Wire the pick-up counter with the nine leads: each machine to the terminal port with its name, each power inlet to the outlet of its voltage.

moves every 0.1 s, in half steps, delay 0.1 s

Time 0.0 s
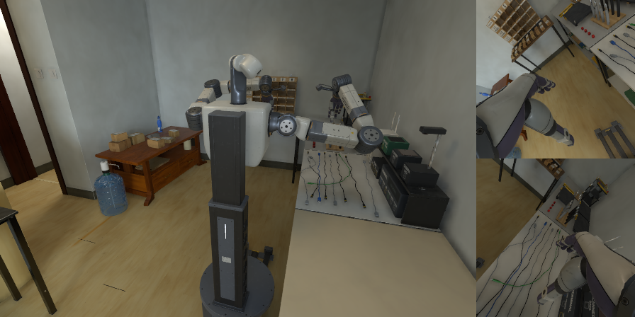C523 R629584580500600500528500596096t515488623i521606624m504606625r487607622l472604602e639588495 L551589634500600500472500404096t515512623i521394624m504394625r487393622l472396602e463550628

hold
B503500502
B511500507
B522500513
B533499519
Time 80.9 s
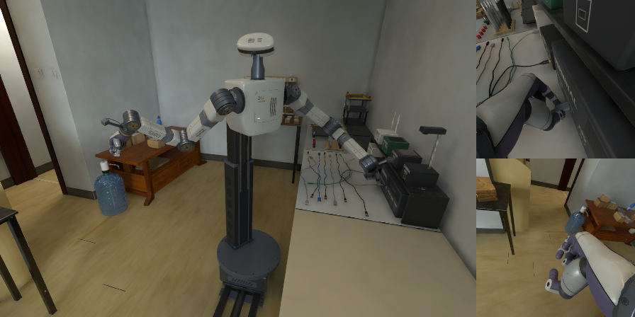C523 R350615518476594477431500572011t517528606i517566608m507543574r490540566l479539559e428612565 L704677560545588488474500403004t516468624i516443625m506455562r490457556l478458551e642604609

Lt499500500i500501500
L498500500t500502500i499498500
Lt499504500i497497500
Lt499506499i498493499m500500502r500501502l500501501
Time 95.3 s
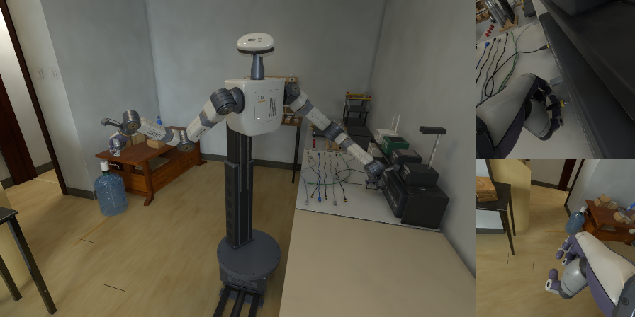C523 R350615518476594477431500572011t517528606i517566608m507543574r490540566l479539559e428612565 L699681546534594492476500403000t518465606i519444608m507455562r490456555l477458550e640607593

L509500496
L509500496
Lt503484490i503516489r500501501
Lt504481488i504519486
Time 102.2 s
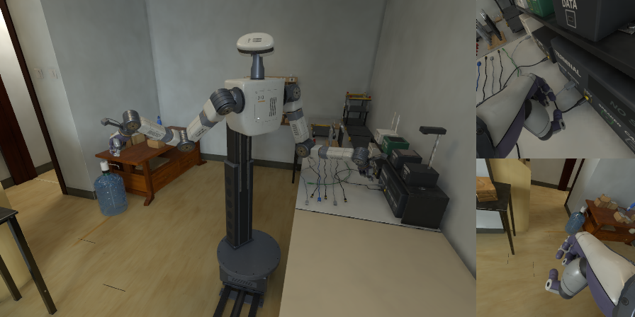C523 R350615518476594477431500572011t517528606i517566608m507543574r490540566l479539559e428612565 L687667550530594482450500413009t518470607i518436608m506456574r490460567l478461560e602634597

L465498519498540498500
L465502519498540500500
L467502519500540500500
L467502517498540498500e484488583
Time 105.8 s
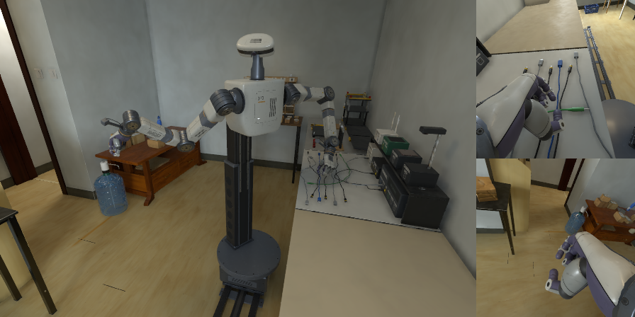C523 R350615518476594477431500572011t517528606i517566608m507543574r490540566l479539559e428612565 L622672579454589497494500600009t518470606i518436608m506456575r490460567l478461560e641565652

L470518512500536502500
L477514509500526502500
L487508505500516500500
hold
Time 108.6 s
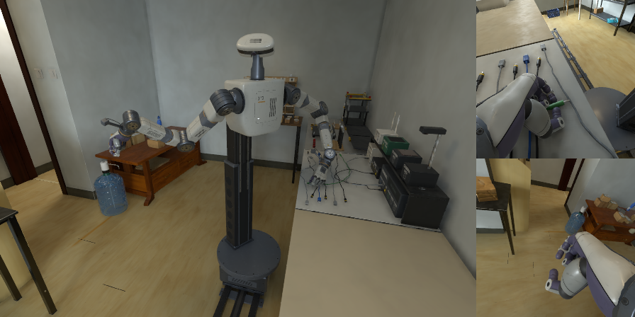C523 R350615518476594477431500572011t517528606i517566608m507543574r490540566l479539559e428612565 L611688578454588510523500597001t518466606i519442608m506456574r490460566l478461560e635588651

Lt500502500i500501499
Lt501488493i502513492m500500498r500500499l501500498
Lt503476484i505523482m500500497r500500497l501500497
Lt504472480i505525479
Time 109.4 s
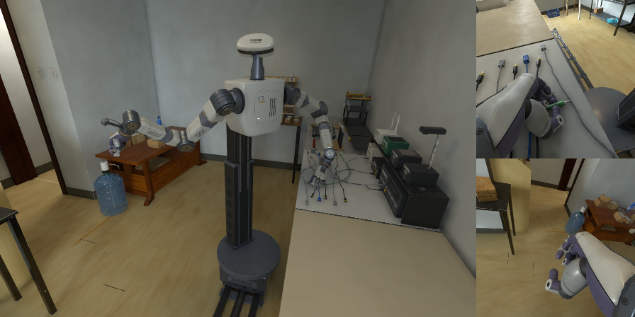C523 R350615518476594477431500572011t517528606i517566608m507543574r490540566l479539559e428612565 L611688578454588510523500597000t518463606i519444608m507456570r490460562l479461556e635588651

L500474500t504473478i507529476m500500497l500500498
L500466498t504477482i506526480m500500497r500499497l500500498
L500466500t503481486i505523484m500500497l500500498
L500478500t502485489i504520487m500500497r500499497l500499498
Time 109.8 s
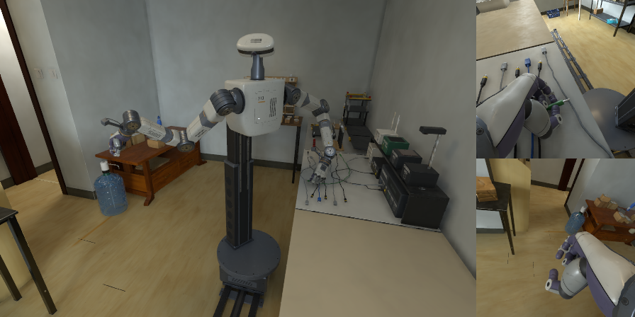C523 R350615518476594477431500572011t517528606i517566608m507543574r490540566l479539559e428612565 L611682578454588510523500597000t518461606i519444609m507456566r490460558l479460553e637582651

L500490500t502486490i504518489m500500497l500499498
hold
Lt502484490m500499499r499499499l500499499
hold
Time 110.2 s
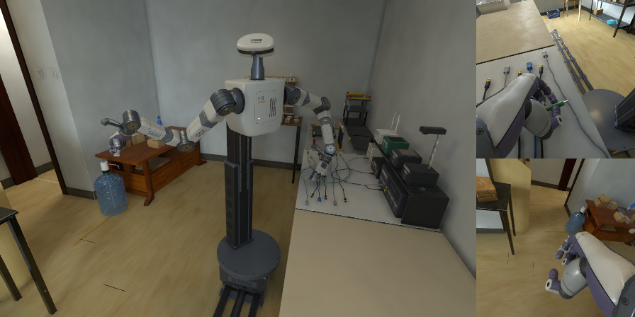C523 R350615518476594477431500572011t517528606i517566608m507543574r490540566l479539559e428612565 L611680578454588510523500597000t518463606i519445609m507456563r490459556l478459551e638580651

L502500500500496500500
L510498498500490500500r500498500
L517496494500480500500
L525494491500468498500
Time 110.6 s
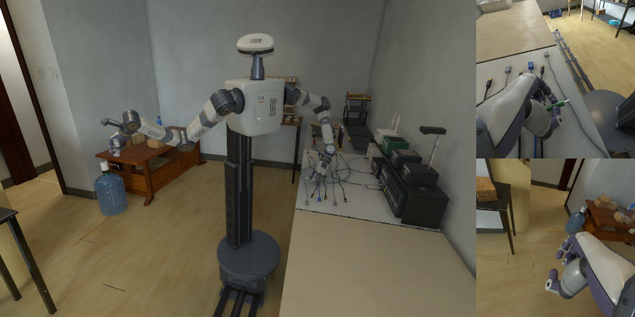C523 R350615518476594477431500572011t517528606i517566608m507543574r490540566l479539559e428612565 L611680577454588509520500598000t518463606i519445609m507455562r490458556l478459550e638580652

L529492490500462498500
L531492492500460498500
L533492489502458500500
L533492489502458500500
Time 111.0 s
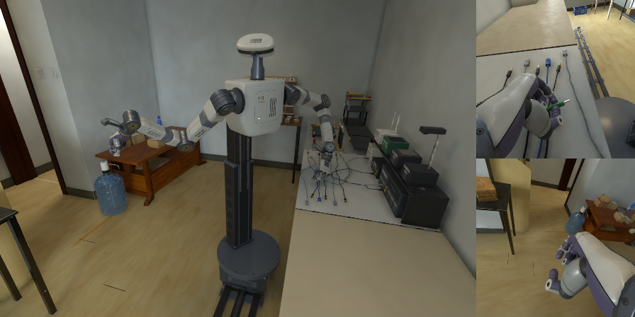C523 R350615518476594477431500572011t517528606i517566608m507543574r490540566l479539559e428612565 L617679575454589498495500600000t517463606i519445609m507455562r490457556l478459550e637576654

L531492490500460498500
L531492490500460498500
L530492486500460498500
L529494482500460498500
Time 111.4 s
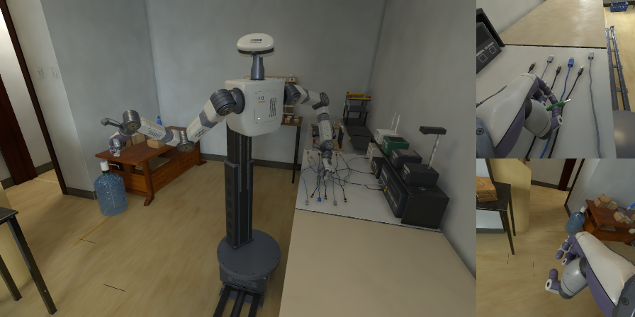C523 R350615518476594477431500572011t517528606i517566608m507543574r490540566l479539559e428612565 L623677573457589485467500594000t517463606i519445609m507455562r490457556l478459550e635574657

L527496472500460498500
L526496458500460500500
L526496448502460500500
L525498442502460500500
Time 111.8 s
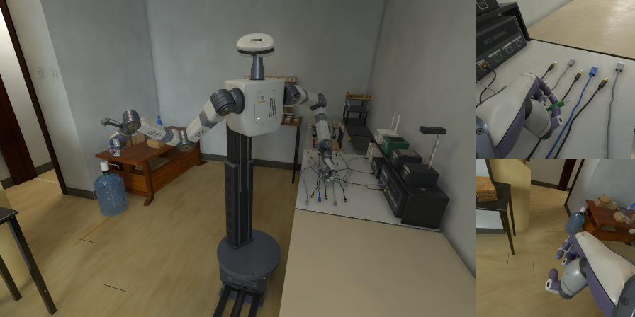C523 R350615518476594477431500572011t517528606i517566608m507543574r490540566l479539559e428612565 L629676567463589473442500581000t517463606i519445609m507455562r490457556l478459550e633577658

L524500440502460498500
L522498440500460498500e491554477
L523498442500460498500e487558476
L525498442502460500500e482568473
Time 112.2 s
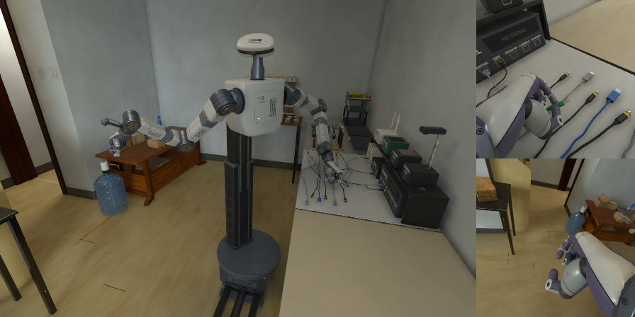C523 R350615518476594477431500572011t517528606i517566608m507543574r490540566l479539559e428611565 L636675553474590464419500559000t517463606i519445609m507455562r490457556l478459550e632588652

L524500440502460500500e477576468
L524498440502460498500
L524498440502460498500
L522498440502460500500
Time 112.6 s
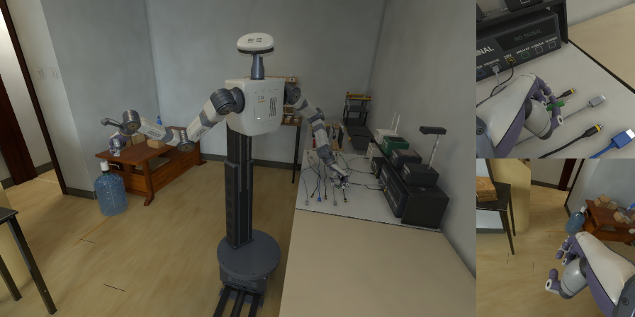C523 R350615518476594477431500572011t517528606i517566608m507543574r490540566l479539559e428611565 L641675542484590459407500537000t517463606i519445609m507455562r490457556l478459550e629600647

L524498440500460500500
L524500440500460500500
L525498444502460500500e470564422
L525498452502460498500e474554422
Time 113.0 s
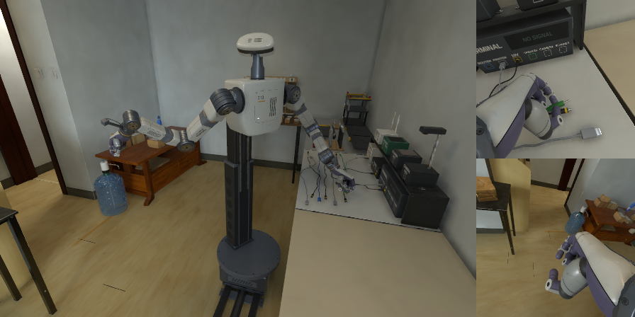C523 R350615518476594477431500572011t517528606i517566608m507543574r490540566l479539559e428612565 L646675529495590457400499509000t517463606i519445609m507455562r490457556l478459550e622616635

L526500466502458498500e475544430
L528502486502460500500
L529500500502460500500
L530502508502460500500
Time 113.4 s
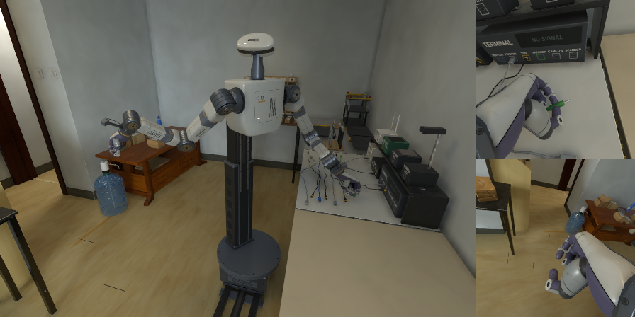C523 R350615518476594477431500572011t517528606i517566608m507543574r490540566l479539559e428612565 L652675522508591459402500481000t517463606i519445609m507455562r490457556l478459550e617625621

L530502508500458500500t503482487i504517488
L530504508500458500500t502483489i503516490
L528504507502460500500
L530502506502460500500e492508451
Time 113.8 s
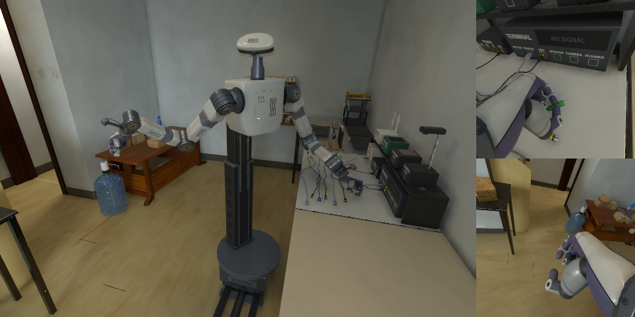C523 R350615518476594477431500572011t517528606i517566608m507543574r490540566l479539559e428612565 L658675524519591463412500453000t518463606i519445609m507455562r490457556l478459550e612629612

L530500508502460502500e496504452
L532496508502460500500e498502451
L535490511502460500500
L540478518500462500500
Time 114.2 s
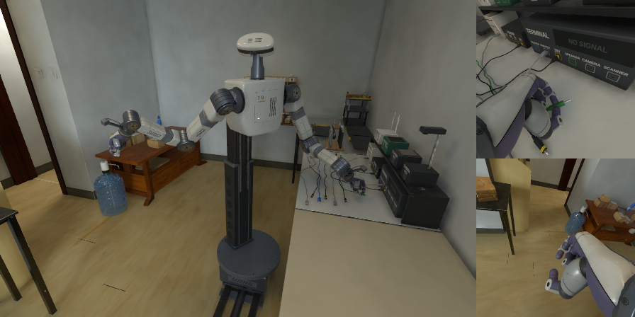C523 R350615518476594477431500572011t517528606i517566608m507543574r490540566l479539559e428612565 L665675526528591471428500430000t517463606i519445609m507455562r490457556l478459550e611631602

L546478525500464502500
L551486528500462502500
L551506530500462500500
L550524526502466500500
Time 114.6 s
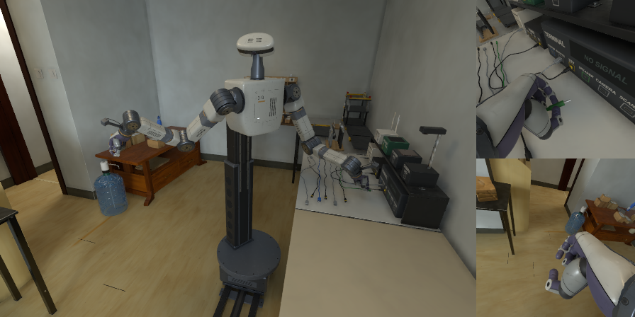C523 R350615518476594477431500572011t517528606i517566608m507543574r490540566l479539559e428612565 L676672532535592481453500412000t517463606i519445609m507455562r490457556l478459550e613629593

L552536516502474500500
L556538503500484500500t503482488i503517488
L554532493500492500500t504479485i504520485
L547520488t504476482i505523482
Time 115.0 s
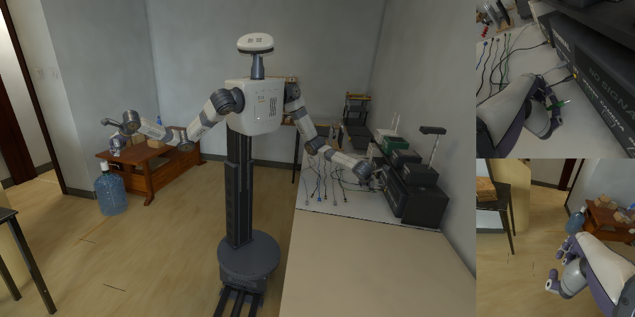C523 R350615518476594477431500572011t517528606i517566608m507543574r490540566l479539559e428612565 L685678535538592487467500406000t517463606i519445609m507455562r490457556l478459550e615627587

L536508488t505473479i506525479
L523502493t505471475i507527476
L512500498t504474479i506525480r500500499l500499500
L506500499t503478484i505522484m500499498r500499498l500499499
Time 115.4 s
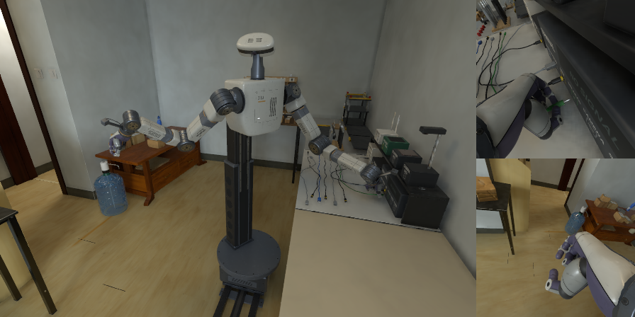C523 R350615518476594477431500572011t517528606i517566608m507543574r490540566l479539559e428612565 L693681533538592488468500405000t518463606i519445609m507455562r490457556l478459550e619624580

Lt503482487i504519487
Lt503484489i504516489m500500499r500500499
Lm500500501l500500501
hold
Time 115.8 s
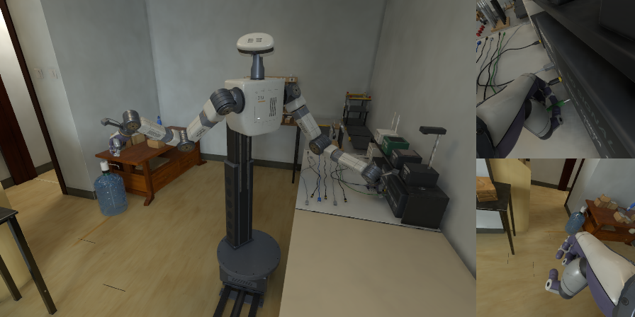C523 R350615518476594477431500572011t517528606i517566608m507543574r490540566l479539559e428612565 L694681533538592488468500405000t518463606i519445609m507454561r490456554l478458549e619623580

L500500500500500502500m500500501r500500501
L500498500501502506500
L502496500502504512500
L504496501505504513500
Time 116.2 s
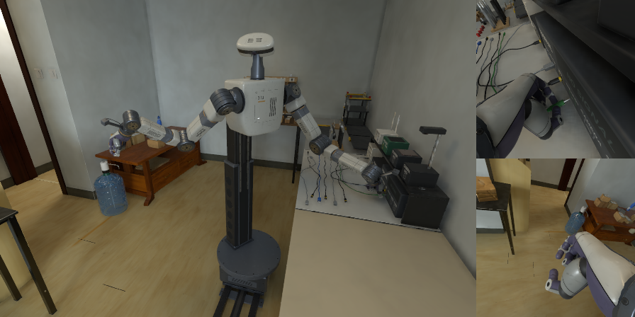C523 R350615518476594477431500572011t517528606i517566608m507543574r490540566l479539559e428612565 L694681533536592488468500405000t518463606i519445609m507454562r490456555l477458550e619623580

L504498501505502513500
L506498499
L508500498
L509500496
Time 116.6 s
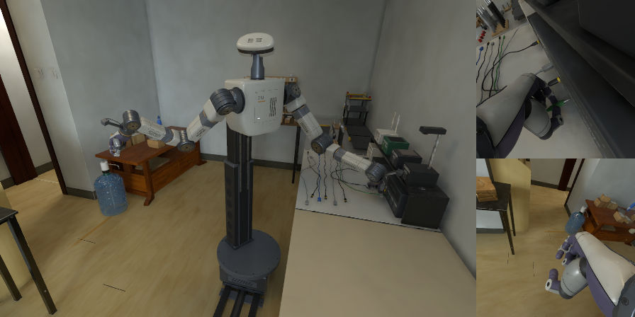C523 R350615518476594477431500572011t517528606i517566608m507543574r490540566l479539559e428612565 L694681533528595490466500406000t518463606i519445609m507454562r490456555l477458550e621621578

L509500496
L513498495500502500500t502480486i504519487
L515500495t503477484i505521484m500500501
L502502500500500500500t504474479i506525479
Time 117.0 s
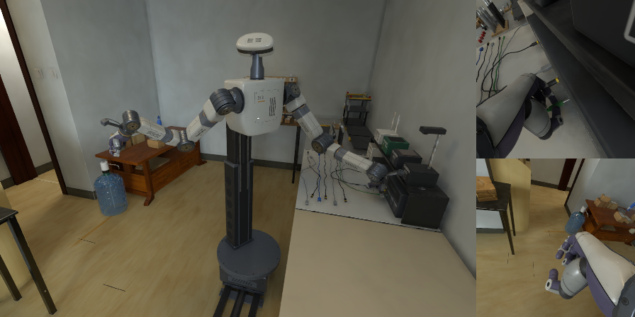C523 R350615518476594477431500572011t517528606i517566608m507543574r490540566l479539559e428612565 L695681533528596490465500406000t517463606i519445609m507454562r490456555l477458550e622620577

Lt506474479
L500502500
hold
hold
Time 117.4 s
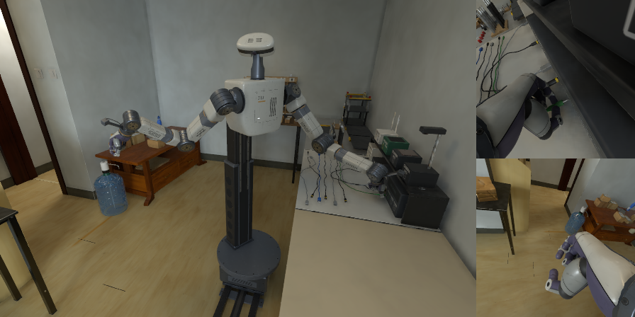C523 R350615518476594477431500572011t517528606i517566608m507543574r490540566l479539559e428612565 L695681533528596490466500406000t518463606i519445609m507454563r490456555l477458550e622620577

hold
L505496495t504477482i505523482
L509494494t504474479i506525479
L509494494t505472476i507527476
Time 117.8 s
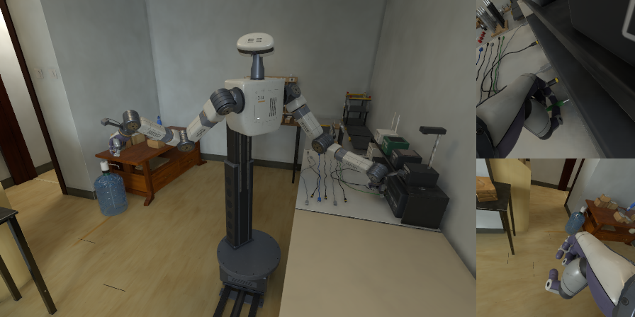C523 R350615518476594477431500572011t517528606i517566608m507543574r490540566l479539559e428612565 L695681533527596490466500406000t518462606i519445609m507454563r490456555l477458550e622620577

Lt506470473i508530472
hold
hold
Li508530471
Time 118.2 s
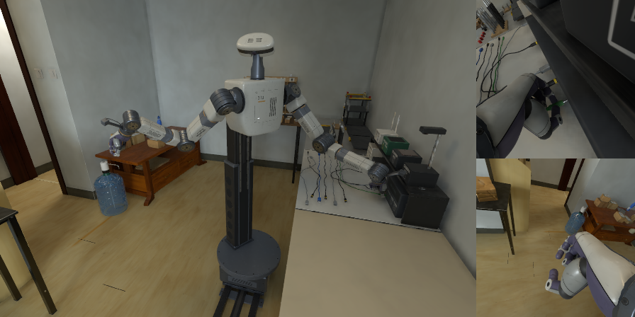C523 R350615518476594477431500572011t517528606i517566608m507543574r490540566l479539559e428612565 L696681532527596490466500406000t517461606i518444609m507454563r490456555l477458550e622619576

hold
L505496495
L509496494
L511496492
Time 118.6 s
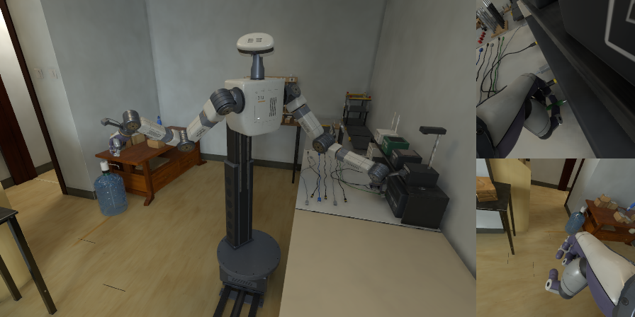C523 R350615518476594477431500572011t517528606i517566608m507543574r490540566l479539559e428612565 L696681532527596490466500406000t518461606i518443609m507454563r490456555l477458550e622619575

L511496492
L511496492
L513496493
L514496491
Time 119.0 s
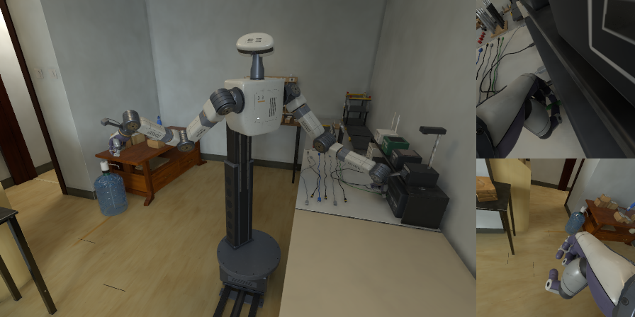C523 R350615518476594477431500572011t517528606i517566608m507543574r490540566l479539559e428612565 L697681531527596490466500406000t517460605i518442609m507454563r490456555l477458550e623618573

L516494491t506473475
hold
hold
hold
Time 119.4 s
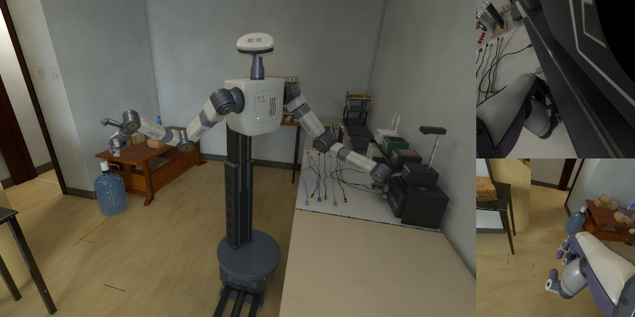C523 R350615518476594477431500572011t517528606i517566608m507543574r490540566l479539559e428612565 L698681531527596490466500406000t517460605i518442609m507454563r490456555l477458550e624617572

L513492491
L514492491
L514492491
hold
L509492494
L503492495
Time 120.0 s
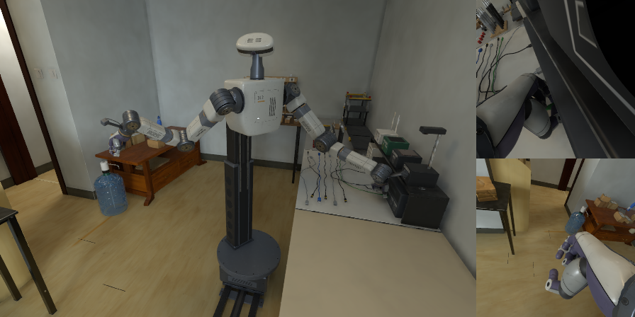C523 R350615518476594477431500572011t517528606i517566608m507543574r490540566l479539559e428612565 L698681531527596490466500406000t517460605i518442609m507454563r490456555l477458550e624617572

L500494498
L494494499
hold
L496494499
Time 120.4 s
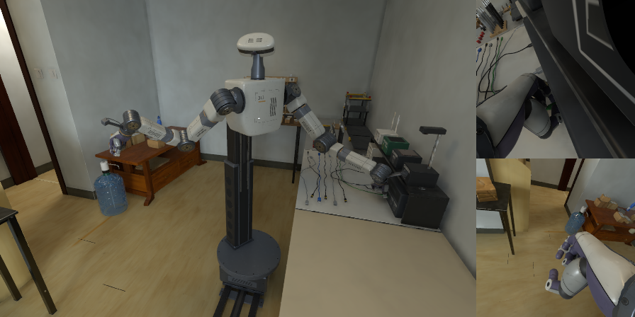C523 R351615518476594477431500572011t517528606i517566608m507543574r490540566l479539559e428612565 L698681531528596490466500406000t518460606i518442609m507454563r490456555l477458550e623618574

hold
hold
L498498500
hold
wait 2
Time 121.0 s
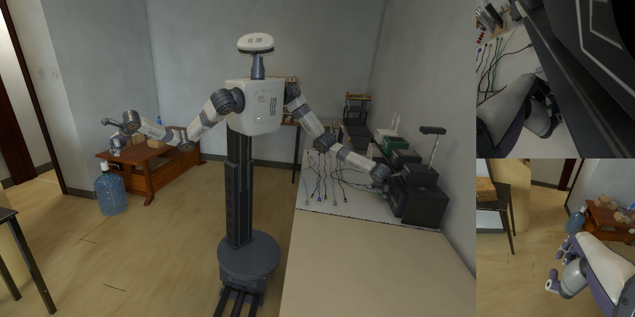C523 R350615518476594477431500572011t517528606i517566608m507543574r490540566l479539559e428612565 L698681531528596490466500406000t518460606i518442609m507454563r490456555l477458550e623618574

L500500500
hold
hold
hold
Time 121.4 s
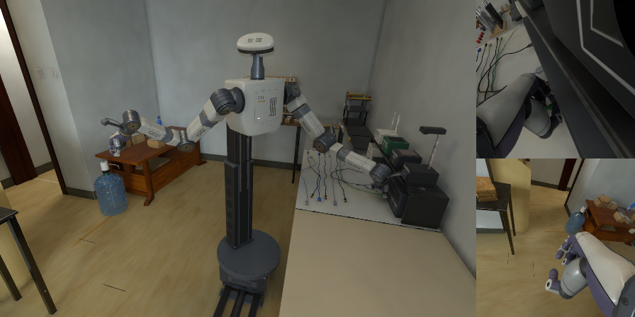C523 R350615518476594477431500572011t517528606i517566608m507543574r490540566l479539559e428612565 L698681531528596490466500406000t518460606i518442609m507454563r490456555l477458550e623618573

Lt503479484i506526482
Lt501493496i502509496
Lt500501500i500499500
Lt500503499i499496499
Lt500506499i499494499
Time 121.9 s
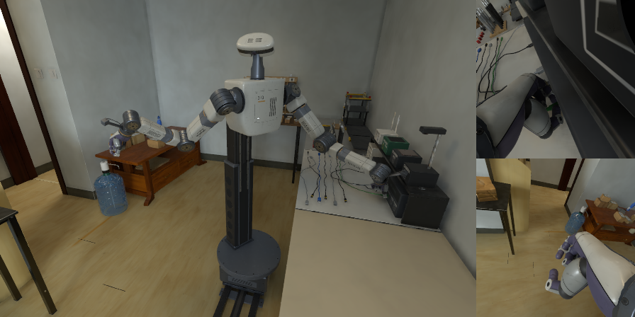C523 R350615518476594477431500572011t517528606i517566608m507543574r490540566l479539559e428612565 L698681531528595490466500406000t518462606i518440609m507454563r490456555l477458550e623618573

Lt500511500i499491499m500501505r500501502l501502503
Lt499508501i499495499m500501506r500502506l501502505
Lt499504501i500499500m500500506r500504506l501502506
Lm500500506r500502506
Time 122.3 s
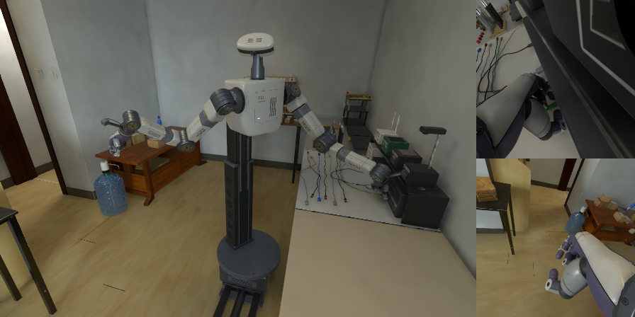C523 R350615518476594477431500572011t517528606i517566608m507543574r490540566l479539559e428612565 L698681531528596490466500406012t518471606i517434608m507455568r490459560l478460555e623618573

Lm500501505r500500504l500500503
Li500501500m500501504r500499503l500500502
Lr500500502
L498498500
L496490501r500500501l501500501
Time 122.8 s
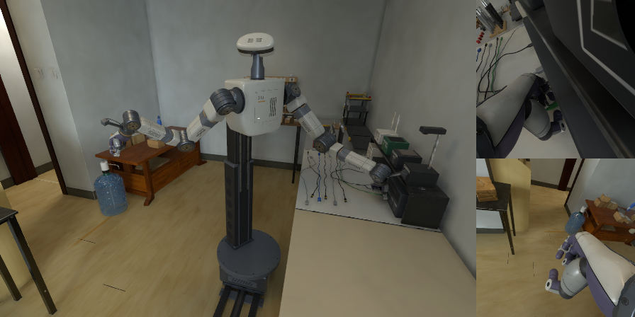C523 R350615518476594477431500572011t517528606i517566608m507543574r490540566l479539559e428612565 L698681531528596490466500406010t517471607i517435608m507456574r490459565l478460558e623618573

L492482502r500500501
L486472503
L479466506l500501501
L467460511500504500500
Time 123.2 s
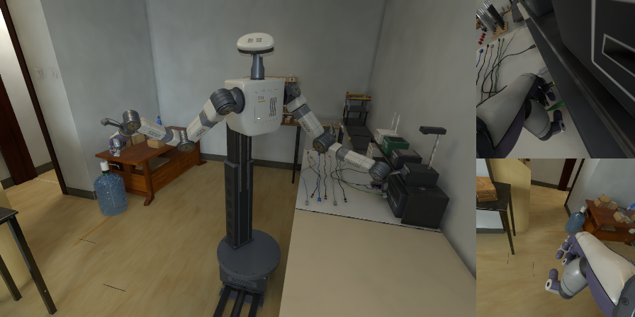C523 R350615518476594477431500572011t517528606i517566608m507543574r490540566l479539559e428612565 L696677531528595490466500406010t517471607i517435608m507456574r490460566l479460559e622620577

L458460513500508500500i500499500
L455468509500516498500
L456478507499526496500
L458486505497532496500
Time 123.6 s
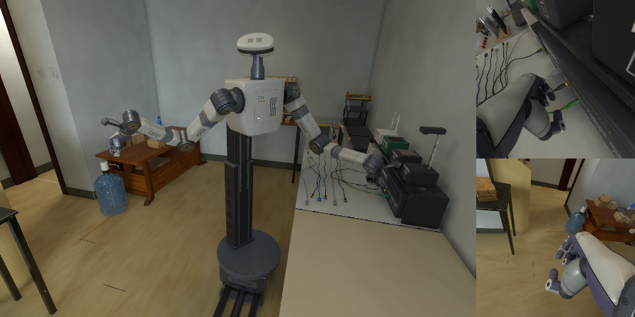C523 R350615518476594477431500572011t517528606i517566608m507543574r490540566l479539559e428612565 L689670533528595488460500408011t517471607i517435608m507456574r490460566l479461560e619624584

L460490502497536496500
L462492502497536496500
L460494502497536496500e495506566
L460498504497538496500
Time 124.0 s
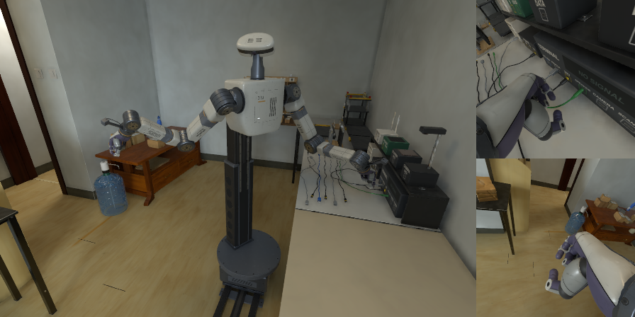C523 R350615518476594477431500572011t517528606i517566608m507543574r490540566l479539559e428612565 L680667533527594480439500421011t517471607i517434608m507456574r490460566l479461560e616628597

L460502504497538496500
L460504502495538497500
L460506502496538499500
L460506502496538499500
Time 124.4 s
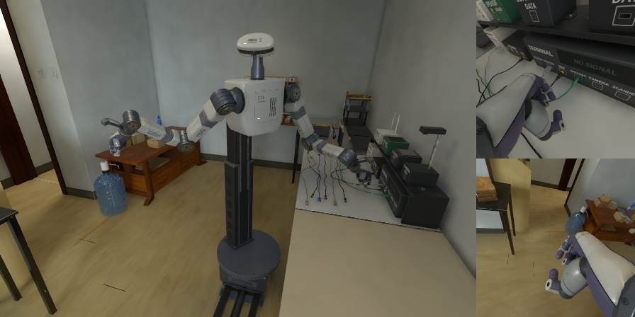C523 R350615518476594477431500572011t517528606i517566608m507543574r490540566l479539559e428612565 L671667534522593470418500442011t517471607i517434608m507456574r490460566l479461560e614628614

L460506502495538497500
L460506502495538497500e504480560
L460506504496538499500
L462506504496538499500
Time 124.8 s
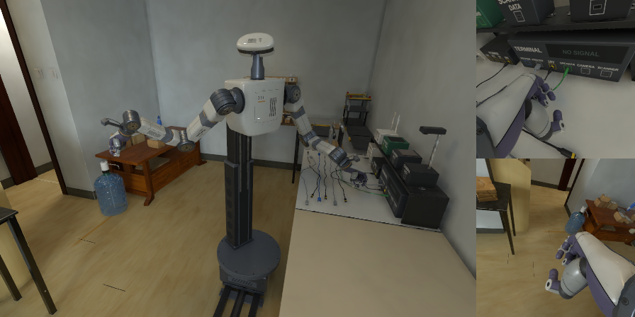C523 R350615518476594477431500572011t517528606i517566608m507543574r490540566l479539559e428612565 L663668534515592463407501463011t517471607i517434608m507456574r490460566l479461560e614626623

L462508502496538499500
L460510502496538499500
L462512502494536501500
L462518502494536501500e514470538
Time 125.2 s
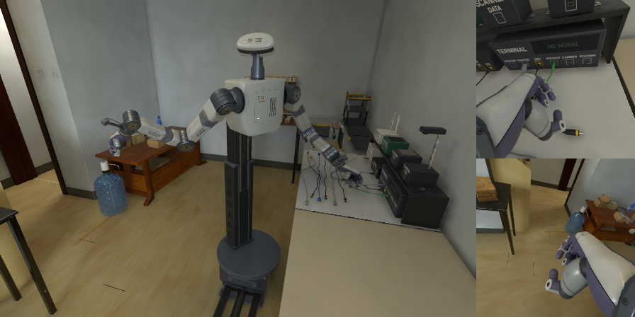C523 R350615518476594477431500572011t517528606i517566608m507543574r490540566l479539559e428612565 L654670534504591458400501492011t517471607i517434608m507456574r490460566l479461560e616619636

L464520501496536501500e517468533
L464522501496536501500e516470529
L465522501496534501500
L470518502496528501500
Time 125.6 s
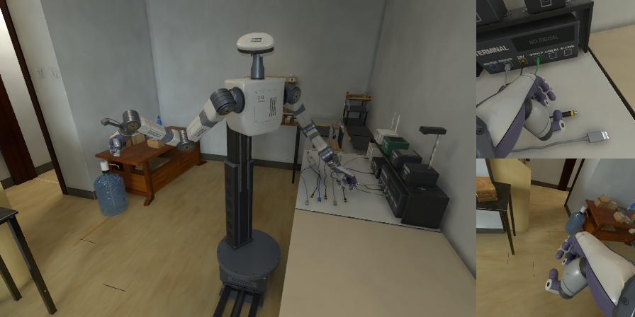C523 R350615518476594477431500572011t517528606i517566608m507543574r490540566l479539559e428611565 L647673534494589455401500514011t517471607i517434608m507456574r490460566l479461560e618615641

L480510502496520501500
L490506500
hold
hold
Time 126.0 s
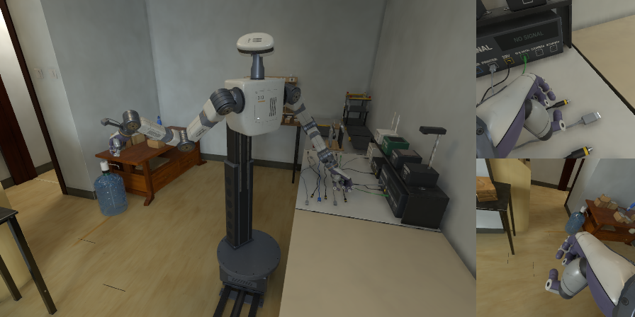C523 R350615518476594477431500572011t517528606i517566608m507543574r490540566l479539559e428612565 L642676534487588455404501529011t517471607i517434608m507456574r490460566l479461560e620612643

hold
L505508495
L512518487500498500500
L518530480500496500500
L522536477500494500500
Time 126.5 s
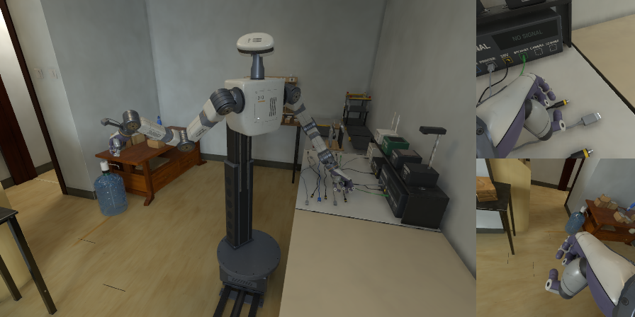C523 R350615518476594477431500572011t517528606i517566608m507543574r490540566l479539559e428612565 L643678533487588455404500529011t517471607i517434608m507456574r490460566l479461560e619613642

L517534482
L508528490
L504520497
L500518500
